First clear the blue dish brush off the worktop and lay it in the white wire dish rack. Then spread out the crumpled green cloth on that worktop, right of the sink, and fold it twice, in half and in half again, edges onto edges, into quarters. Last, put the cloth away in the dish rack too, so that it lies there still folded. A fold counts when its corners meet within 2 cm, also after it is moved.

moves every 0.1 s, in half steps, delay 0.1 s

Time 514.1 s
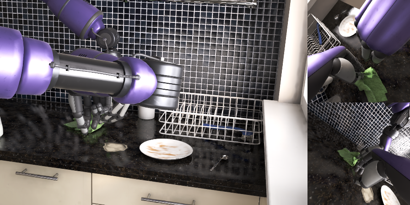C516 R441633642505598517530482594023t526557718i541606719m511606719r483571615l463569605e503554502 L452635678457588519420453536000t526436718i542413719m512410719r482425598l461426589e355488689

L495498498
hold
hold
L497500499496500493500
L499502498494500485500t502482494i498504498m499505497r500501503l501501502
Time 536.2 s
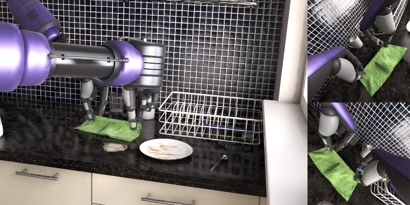C516 R485635671501600502517498598000t526566718i542590720m511590720r483574598l461573589e494542515 L440635693501600501429502430000t527432718i542407720m511408720r482427599l462427590e319483696

R477442483496500502500 L476444483497500504500r499497499
R477436478 L472440481
R474436475e500488500 L470438477e498452479
R472440472496498502500 L468444474e501456479
R470448468 L466448470r500500499e501460479
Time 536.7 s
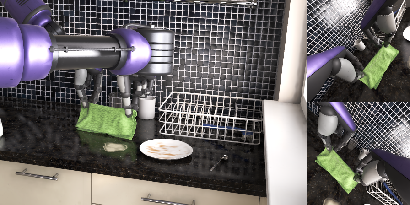C516 R479619666501600502518498598000t526566718i542590720m511590720r482575598l461573589e499534511 L434619688502600501429502430000t527432718i542407720m511408720r482424598l461427589e308474692

R468452465 L465454467e500464482
R466456461 L463458463e505468484
R470468459 L466472461498500505500e514472488
R474482459 L472486463e525480491
R479496464 L475496466e531488495
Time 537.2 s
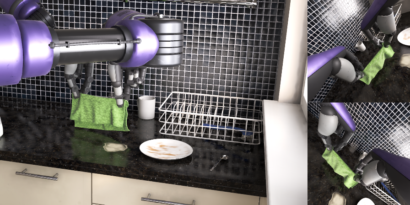C516 R471609656501600502517497598000t526566718i542590720m511590720r482575598l461573589e504528504 L426609679502600501429502430000t527432718i542407720m511408720r482425598l461427589e300469689

R485498472 L480500470e534488496
R491498482 L487500484e537488497
Le536494499
hold
hold
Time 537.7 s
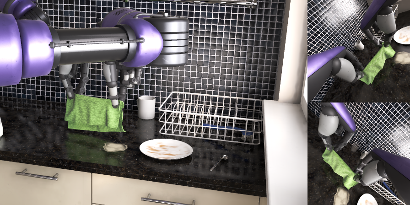C516 R468609652501600501517499599000t526566718i542590720m511590720r482575598l461573589e506527502 L423609674501600501429501430000t527432718i542407720m511408720r482425598l461427589e300468689

hold
hold
hold
hold
hold
